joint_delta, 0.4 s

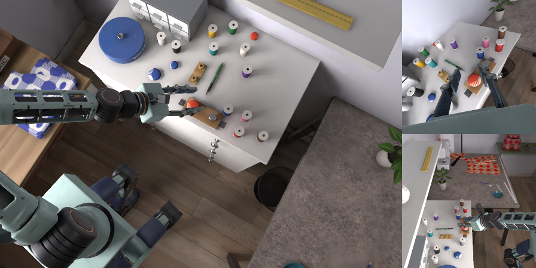R joints 93 -50 106 136 134 4 112, 512 21 950, 66 -41 -63, -53 -85 -1, 52. Torso joints 331. Camera 319 -174 1851, 14 12 -98, 64 -77 0

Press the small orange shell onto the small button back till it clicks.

R633462512400460618449486
